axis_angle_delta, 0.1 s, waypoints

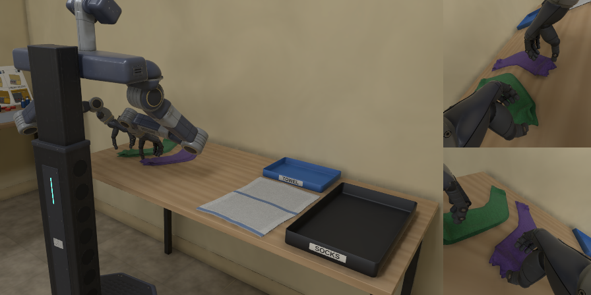R 356 2 46, 7 8 -99, 96 -27 4, 52, tips 15 13 124, 21 80 125, 4 80 125, -12 81 122, -28 83 109. L 385 179 47, -5 -10 -99, -66 75 -4, 52, tips 15 -13 124, 21 -80 125, 4 -81 125, -13 -81 122, -28 -83 109. Base. Camera -1000 -1082 661, 84 44 -32, 47 -88 3

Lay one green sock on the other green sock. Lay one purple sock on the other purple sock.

right position: 0.6 0.3 -1.6; rotation: 0.23 -0.15 0.96 0.6; gripper: 5.1; thumb: 0.0 0.0 0.0; index: 0.0 0.0 0.0; middle: 0.0 0.0 0.0; ring: 0.0 0.0 0.0; little: 0.0 0.0 0.0
left position: 0.0 0.0 -1.7; rotation: 0.46 -0.13 0.88 0.8; gripper: 5.2; thumb: 0.0 -0.1 0.0; index: 0.0 0.1 0.1; middle: 0.0 0.0 0.0; ring: 0.0 0.1 0.0; little: 0.1 0.0 0.0
base: 0.1 0.0 0.0
